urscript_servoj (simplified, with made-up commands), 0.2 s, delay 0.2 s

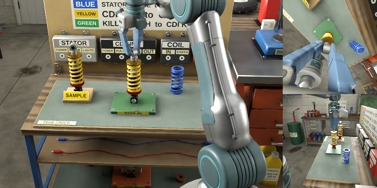R joints -10 25 77 0 77 170, 611 103 242, 1 0 -100, 34 -94 0, 19. Torso joints 56. Base. Camera -539 370 777, 83 -21 -52, -24 -97 0
servoj([-0.1737, 0.4327, 1.3510, 0.0003, 1.3400, 2.9689])
rq_move(200)
set_torso([0.056])
set_base([0.000, 0.000, 0.0000])

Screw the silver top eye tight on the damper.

servoj([-0.1742, 0.4372, 1.3440, -0.0039, 1.3584, 2.9646])
rq_move(120)
